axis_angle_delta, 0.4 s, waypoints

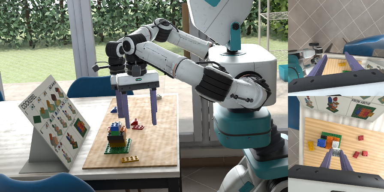R 507 -47 141, -1 0 -100, -4 -100 1, 31. L 424 280 219, 0 0 -100, 99 16 0, 76. Base. Camera 387 1606 733, 1 -95 -30, -100 1 -7

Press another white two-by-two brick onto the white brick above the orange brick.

right position: 1.2 0.6 -1.5; rotation: 0.13 -0.17 -0.98 2.4; gripper: 0.0
left position: 0.0 0.0 0.0
base: 0.0 0.0 0.0
